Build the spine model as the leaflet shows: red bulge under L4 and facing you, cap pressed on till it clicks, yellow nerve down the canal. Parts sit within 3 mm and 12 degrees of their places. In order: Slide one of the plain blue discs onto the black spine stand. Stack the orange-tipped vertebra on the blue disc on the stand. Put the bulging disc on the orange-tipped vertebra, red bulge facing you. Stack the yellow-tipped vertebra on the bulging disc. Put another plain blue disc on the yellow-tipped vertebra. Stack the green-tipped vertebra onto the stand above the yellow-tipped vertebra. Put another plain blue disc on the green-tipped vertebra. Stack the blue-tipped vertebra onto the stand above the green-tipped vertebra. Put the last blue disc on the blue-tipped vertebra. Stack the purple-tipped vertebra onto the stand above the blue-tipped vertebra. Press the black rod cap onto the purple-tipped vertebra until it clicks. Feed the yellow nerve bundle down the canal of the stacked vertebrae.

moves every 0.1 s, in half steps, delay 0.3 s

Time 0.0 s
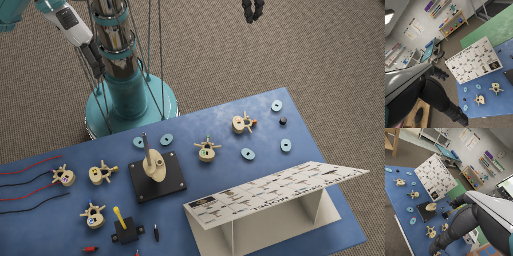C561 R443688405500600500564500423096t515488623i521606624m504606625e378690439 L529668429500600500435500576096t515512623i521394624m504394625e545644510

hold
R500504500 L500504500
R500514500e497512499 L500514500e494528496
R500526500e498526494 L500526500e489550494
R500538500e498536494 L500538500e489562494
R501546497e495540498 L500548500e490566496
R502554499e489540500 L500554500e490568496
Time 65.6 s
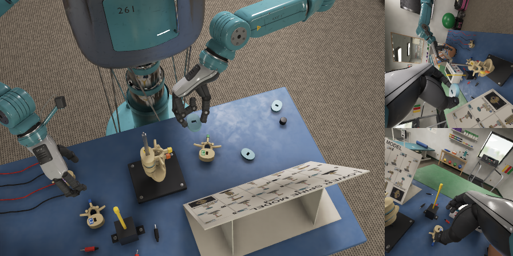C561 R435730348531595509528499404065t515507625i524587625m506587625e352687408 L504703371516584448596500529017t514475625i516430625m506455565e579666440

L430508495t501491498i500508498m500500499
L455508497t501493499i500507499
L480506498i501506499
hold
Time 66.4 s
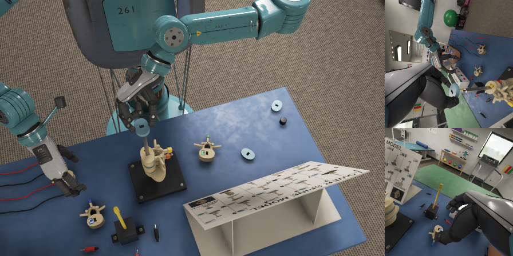C561 R435730348532594509529499404065t515507625i524587625m506587625e352687408 L476703368517584448595500532017t515475625i515430625m506455564e558665424

hold
L502512499500498500500
L502524499500494500500
L502526499
L500524500
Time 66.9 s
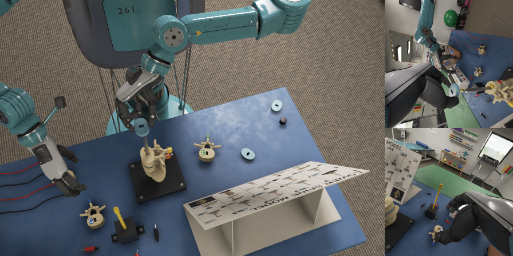C561 R435730348532594509528499404065t515507625i524587625m506587625e352687408 L476703368517584448595500532017t515475625i515430626m506455565e558665424

L500522500
L500520500
L500518500
L500516500
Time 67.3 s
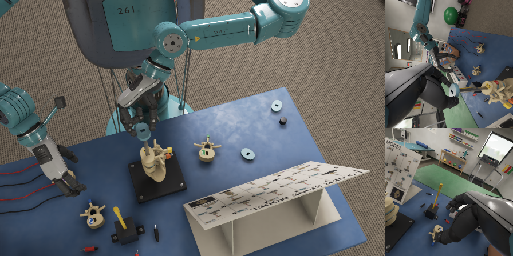C561 R435730348532594509528499404065t515507625i524587625m506587625e352687408 L476709368518584449594500534017t515475625i515430626m506455565e558669424

hold
L500502500
hold
hold
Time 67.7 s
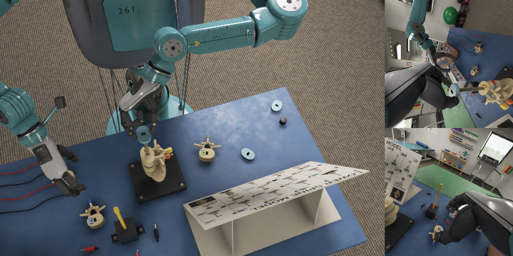C561 R435730348532594509528499404065t515507625i524587625m506587625e352687408 L476712368519584449594500534017t515475625i515430626m506455565e558671424

hold
L500514500
L500530500
L500548500502498499500
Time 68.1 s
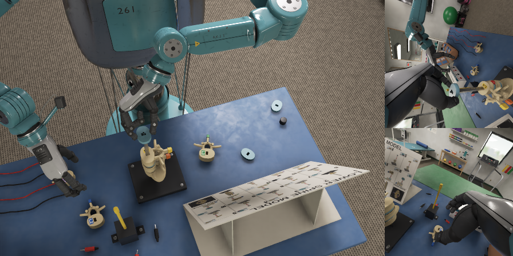C561 R435730348532594509528499404065t515507625i524587625m506587625e352687408 L476712368518584448594500534017t515475625i515430626m506455565e558671424

L499562498
L499568498
L500568500498500501500e497538508
L500562500e497532508
